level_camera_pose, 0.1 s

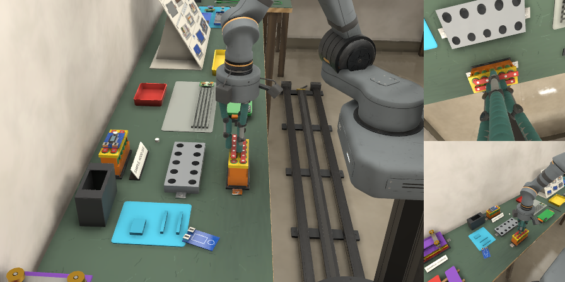R 61 670 1039, 0 100 0, -44 0 90, 19. Base. Camera 762, 0 54 84, 100 0 0
R515667510500600500456500590019 B500500500

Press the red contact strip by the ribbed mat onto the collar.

R515668509500600499456501590000
